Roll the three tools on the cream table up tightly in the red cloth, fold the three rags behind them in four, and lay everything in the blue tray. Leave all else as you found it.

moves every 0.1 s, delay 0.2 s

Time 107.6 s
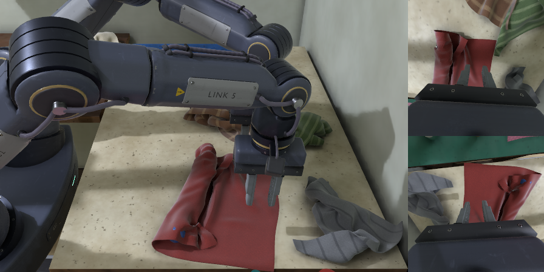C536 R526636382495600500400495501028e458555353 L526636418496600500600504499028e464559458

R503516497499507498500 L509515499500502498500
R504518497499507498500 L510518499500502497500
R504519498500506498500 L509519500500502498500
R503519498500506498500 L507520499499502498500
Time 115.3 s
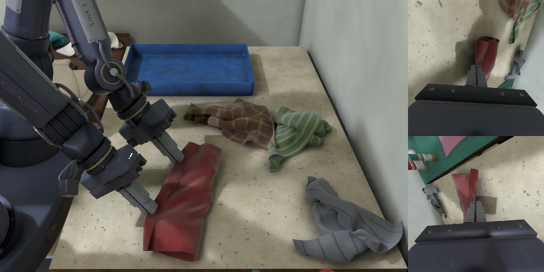C536 R476645385562577487425563517002e421530363 L487646422561578485576437482002e427532462

R496508499 L499507501500499497500
R498505498 L499504501
hold
hold
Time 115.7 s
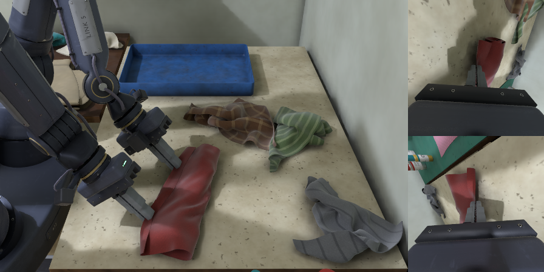C536 R475649386564576487426565517002e425532368 L486649422563576484574435483002e432534462

hold
R498500499
hold
R497501499 L501500501
R496501499498501500500 L500501501
R495501500498501501500 L500501501501499498500
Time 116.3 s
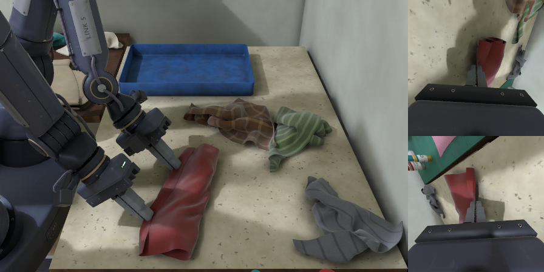C536 R474649386564576487426565517002e425532368 L486649422563576484574435483002e432534462

R494501501 L499501501
R493502501500501502500 L498501501
R492502501500501502500 L497501501
R492501501500501502500 L498500501
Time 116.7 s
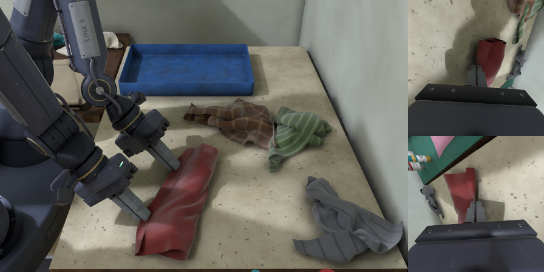C536 R472650386563576485426565517002e425532370 L485650422564575485573434483002e434535461

R493500501500500502500 L498500501
R495500500500500502500 L499500501
R496500500 L499500501
hold
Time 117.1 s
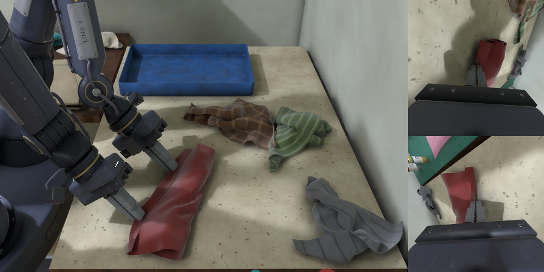C536 R469650387561578486424562518002e424531369 L484650422564575485573434483002e434535461

hold
L501499501
hold
R499500499499501500515 L500499501500499499514
R497498499499501500512 L498497501500499499512
R495496500500500501500 L496495502500499500500
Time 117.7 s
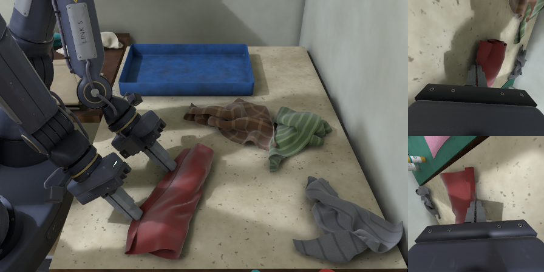C536 R469650387560578486424562518002e424531369 L483650423564575485573434483002e434535461

R494494501500500501500 L494494502
R494494502 L494494501
R495494502500500501500 L494494500
R496494501 L495493500500500501500
